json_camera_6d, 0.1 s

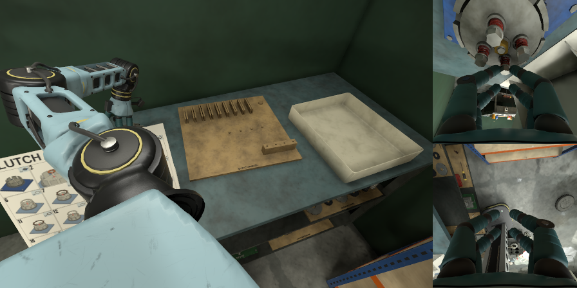R 462 316 209, 0 66 75, 25 73 -64, 15, tips 19 -16 131, 19 15 131, -19 16 131, -19 -16 131. L -354 -38 724, -30 86 41, 77 47 -42, 14, tips 19 15 132, 19 -15 132, -19 -15 131, -19 15 131. Base. Head 58 49. Camera 640, 0 -66 -75
{"right": {"position": [0.462, 0.316, 0.209], "rotation": [0.969, -0.189, 0.159, 0.247, 0.728, -0.640], "gripper": 0.015, "thumb": [0.019, -0.016, 0.131], "index": [0.019, 0.015, 0.131], "middle": [-0.019, 0.016, 0.131], "ring": [-0.019, -0.016, 0.131]}, "left": {"position": [-0.354, -0.038, 0.724], "rotation": [0.558, -0.193, 0.807, 0.773, 0.474, -0.421], "gripper": 0.014, "thumb": [0.019, 0.015, 0.132], "index": [0.019, -0.015, 0.132], "middle": [-0.019, -0.015, 0.131], "ring": [-0.019, 0.015, 0.131]}, "base": [0.000, 0.000, 0.000], "head": [1.020, 0.850]}

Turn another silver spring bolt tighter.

{"right": {"position": [0.462, 0.316, 0.209], "rotation": [0.969, -0.188, 0.159, 0.247, 0.728, -0.640], "gripper": 0.015, "thumb": [0.019, -0.016, 0.130], "index": [0.019, 0.015, 0.131], "middle": [-0.019, 0.016, 0.131], "ring": [-0.019, -0.015, 0.130]}, "left": {"position": [-0.351, -0.036, 0.722], "rotation": [0.359, -0.279, 0.890, 0.911, 0.313, -0.270], "gripper": 0.013, "thumb": [0.019, 0.016, 0.130], "index": [0.019, -0.014, 0.131], "middle": [-0.019, -0.011, 0.131], "ring": [-0.019, 0.011, 0.131]}, "base": [0.000, 0.000, 0.000], "head": [1.019, 0.850]}
